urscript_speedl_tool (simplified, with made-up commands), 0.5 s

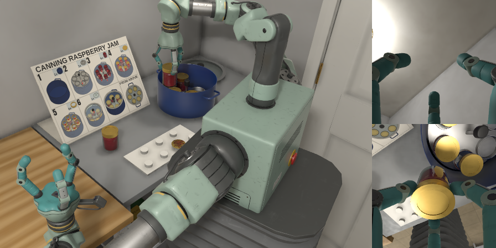R -20 701 1338, 2 100 0, 98 -2 -22, 52, tips 0 -34 146, 28 16 146, -30 18 146. L -239 532 588, 0 -100 0, 43 0 90, 72, tips 0 43 147, 38 -22 147, -39 -22 147. Base. Camera 926, 3 58 81, 100 -6 0

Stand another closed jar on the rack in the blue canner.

right: speedl(in_tool([0.183, 0.179, 0.011, -0.02, 0.00, 0.02]), a=5)
right: rq_move(188)
right: set_thumb([0.000, 0.000, 0.000])
right: set_index([0.000, 0.000, 0.000])
right: set_middle([0.000, 0.000, 0.000])
left: speedl(in_tool([0.001, 0.002, 0.001, 0.00, 0.00, 0.00]), a=5)
left: rq_move(126)
left: set_thumb([0.000, 0.000, 0.000])
left: set_index([0.000, 0.000, 0.000])
left: set_middle([0.000, 0.000, 0.000])
set_base([0.000, 0.000, 0.000])
